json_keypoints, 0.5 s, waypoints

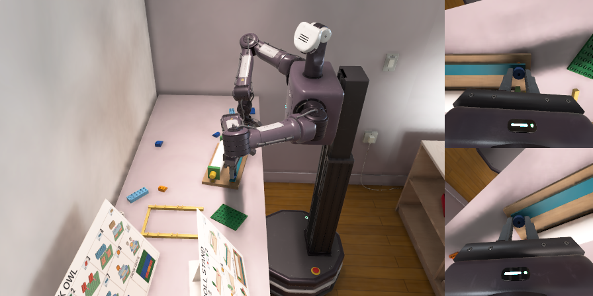R 319 -170 64, 0 0 -100, 52 85 1, 25. L 364 81 65, 0 0 -100, 27 96 0, 25. Base. Camera 338 1364 1177, 5 -80 -60, -100 -5 -1
{"right": {"points": [318.8, -170.6, 184.0, 307.6, -189.2, 63.9, 330.8, -151.0, 64.1]}, "left": {"points": [364.6, 80.9, 184.7, 370.4, 102.6, 64.7, 358.3, 59.3, 64.7]}, "base": [0.0, 0.0, 0.000]}

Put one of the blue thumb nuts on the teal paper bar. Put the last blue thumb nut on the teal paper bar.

{"right": {"points": [319.3, -170.4, 176.8, 313.9, -178.9, 56.9, 324.3, -161.9, 56.8]}, "left": {"points": [364.7, 81.0, 178.0, 367.3, 90.5, 58.0, 361.7, 71.3, 58.0]}, "base": [0.0, 0.1, 0.000]}
